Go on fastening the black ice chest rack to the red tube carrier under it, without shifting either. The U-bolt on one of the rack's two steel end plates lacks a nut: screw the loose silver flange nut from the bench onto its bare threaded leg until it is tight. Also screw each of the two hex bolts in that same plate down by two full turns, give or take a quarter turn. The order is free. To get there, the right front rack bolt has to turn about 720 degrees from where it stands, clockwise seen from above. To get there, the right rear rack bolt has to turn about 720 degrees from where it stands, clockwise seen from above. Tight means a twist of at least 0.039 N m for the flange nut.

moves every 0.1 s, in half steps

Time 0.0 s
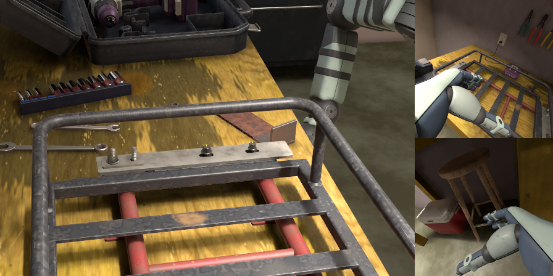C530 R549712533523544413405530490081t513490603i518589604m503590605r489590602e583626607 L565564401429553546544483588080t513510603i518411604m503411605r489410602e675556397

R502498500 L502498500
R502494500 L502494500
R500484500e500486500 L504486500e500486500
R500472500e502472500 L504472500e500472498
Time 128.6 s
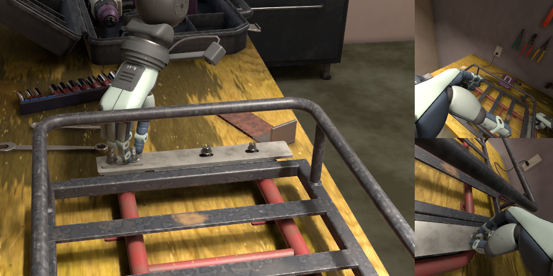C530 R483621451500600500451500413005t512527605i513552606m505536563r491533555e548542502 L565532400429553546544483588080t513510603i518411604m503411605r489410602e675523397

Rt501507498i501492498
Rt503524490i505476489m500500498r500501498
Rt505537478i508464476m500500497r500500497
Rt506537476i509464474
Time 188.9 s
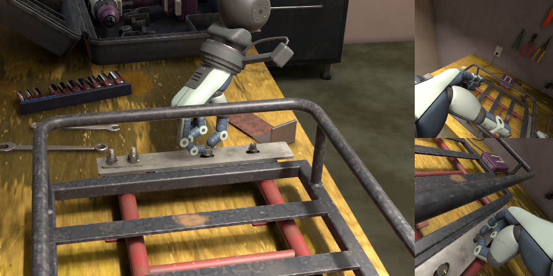C530 R508624455518597483412508453000t511530590i516548593m505537554r492536548e557524508 L565532400429553546544483588080t513510603i518411604m503411605r489410602e675523397

R504500506500540500500
R504500506500540500500t509522485i506478481r500500499
R506502506500540500500t509522484i506477480
R506502506500540500500
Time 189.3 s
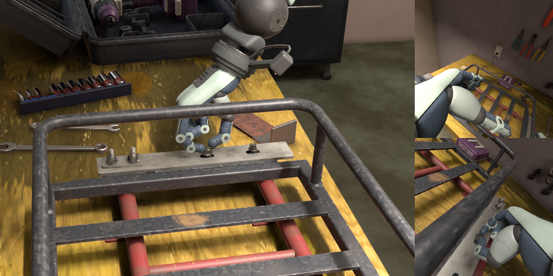C530 R507624455512597479402508481000t511530590i516548593m505537554r492536548e562523503 L565532400429553546544483588080t513510603i518411604m503411605r489410602e675523397

R506502504500538498500t508523483i506477479m500501499
R506502504500540498500
R506502504500540498500
R506502504500534498500
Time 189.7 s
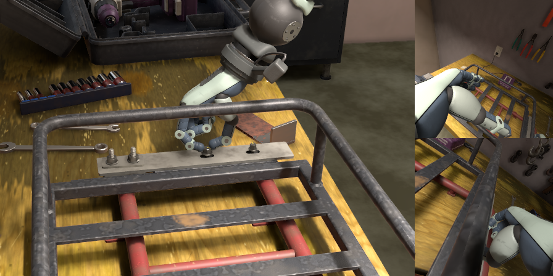C530 R507623455505597476401508510000t511530590i516548593m505538553r492536547e566524498 L565532400429553546544483588080t513510603i518411604m503411605r489410602e675523397

R506502504500528500500
R506502504500516500500
R506502504500506498500
hold
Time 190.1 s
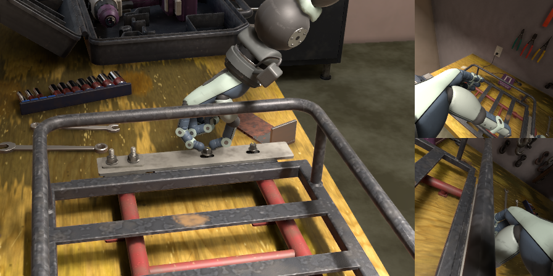C530 R507623455502597476403508522000t512530590i516548593m505538553r492536547e567525496 L565532400429553546544483588080t513510603i518411604m503411605r489410602e675523397

Rt509523482i506477478
R502498504500500500500
hold
hold
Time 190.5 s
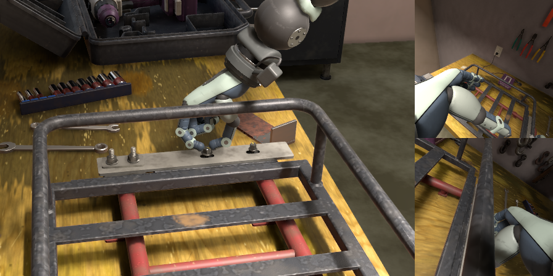C530 R507623455502597476403508522000t512530590i516548593m505538553r492536547e567525496 L565532400429553546544483588080t513510603i518411604m503411605r489410602e675523397

hold
R502498504500500500500
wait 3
Rt509523484i506477480
Rt504512494i502487492
Rt500499500i500499500
Ri500501500
hold
Rt500498500i500502500
R500500502t500498500i500502500
Rt500495500i499506499m500500501r500500501
Rt501494500i499507499m500499504r500499504
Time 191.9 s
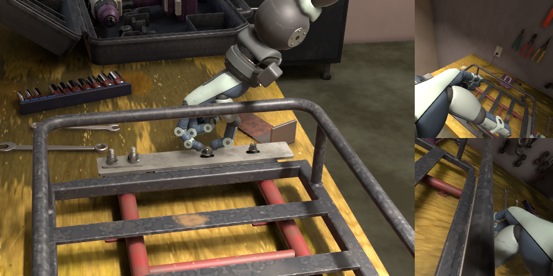C530 R507623455502597476403508522005t512527590i516551593m505538553r492536547e567525496 L565531400429553546544483588080t513510603i518411604m503411605r489410602e675523397

Rt502496500i499505499m500500505r500498505
Rm500500505r500498505
Rt501500500m500500505r500499504
Rm500499504r500500503
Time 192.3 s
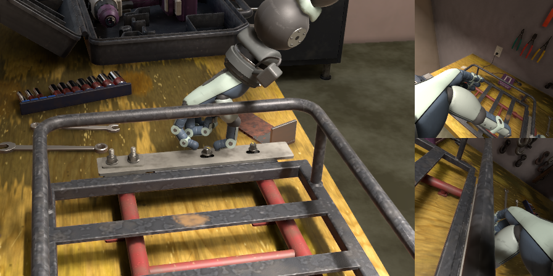C530 R507624455502597476403508522011t514523590i515556592m505538559r492534553e567525496 L565532400429553546544483588080t513510603i518411604m503411605r489410602e675523397

hold
hold
R502498502500492500500
R504500502500478500500
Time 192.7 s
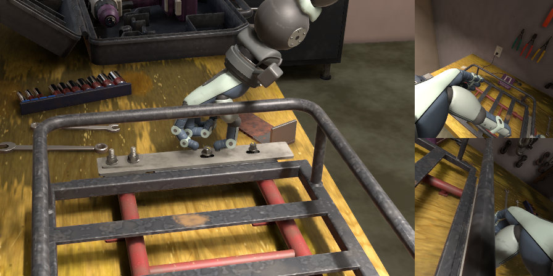C530 R508624455503597476402508519010t514523590i515556592m505537562r492534555e567525496 L565532400429553546544483588080t513510603i518411604m503411605r489410602e675523397

R502500504500460500500
R498500504500444500500
R498500502500434500500
R498498502498428500500
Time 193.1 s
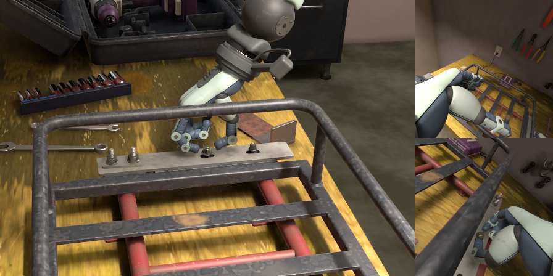C530 R508624455511597479401508487010t514523590i515556592m505537562r492534555e562523503 L565531400429553546544483588080t513510603i518411604m503411605r489410602e675523397

R498498502498424500500
R498498502500424500500
R500498502500424500500
R500500500500424500500
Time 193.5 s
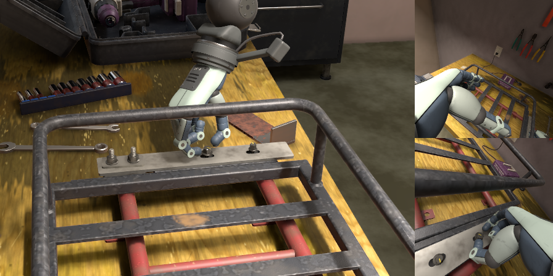C530 R508624455522597489429508430010t514523590i515556592m505537562r492534555e553527512 L565531400429553546544483588080t513510603i518411604m503411605r489410602e675523397

R500500500500428500500
R500498502500438500500
R502498502500452500500
R502498502500466500500
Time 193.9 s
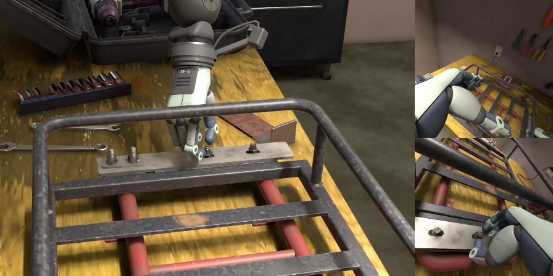C530 R507624455524597501468509406010t514523590i515556592m505537562r492534555e546534514 L565532400429553546544483588080t513510603i518411604m503411605r489410602e675523397

R502498500498480500500
R502500500498492500500
hold
R502498502
Ri500499500
Rt500503500i500496500
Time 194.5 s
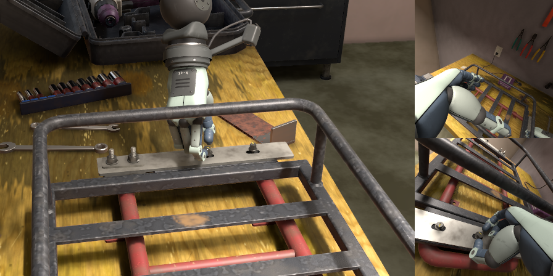C530 R507624455524597503477508403010t514523590i515556592m505537562r492534555e545536514 L565531400429553546544483588080t513510603i518411604m503411605r489410602e675523397

R502500500t500505500i500495500
Ri500495500
Ri501495500
Ri501495500
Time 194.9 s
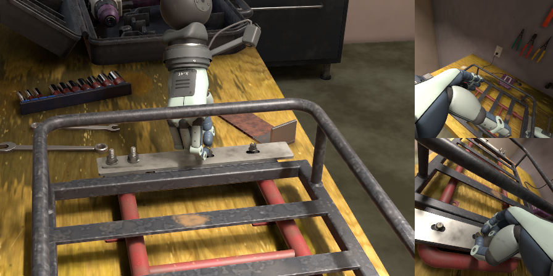C530 R507624455524597502477508403004t514528590i515551592m505537562r492534555e545536514 L565531400429553546544483588080t513510603i518411604m503411605r489410602e675523397

Ri501495500
Rt500498500i500499499
Rt502508495i502490493m500500499r500500499
Rt503518489i504482486m500500497r500500497
Rt504523485i505478481
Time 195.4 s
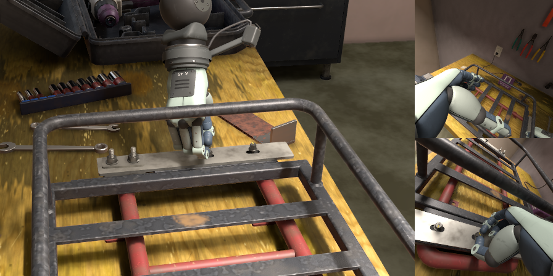C530 R507624455524597503477508403001t515528590i517548592m505537561r492534554e545536514 L565532400429553546544483588080t513510603i518411604m503411605r489410602e675523397

Rt503522485m500500497
Rt504524484i505476480m500500497r500500498
Ri506476480r500500498
Rm500500497r500500498
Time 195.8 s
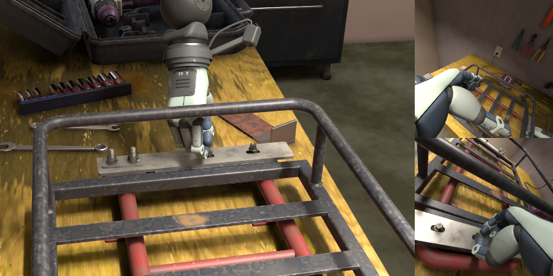C530 R508624455524597502477508403001t514529590i515548592m505537557r492534551e545536514 L565531400429553546544483588080t513510603i518411604m503411605r489410602e675523397

hold
Rt504524482m500500498r500500498
hold
Rt505524482m500501498r500501498
hold
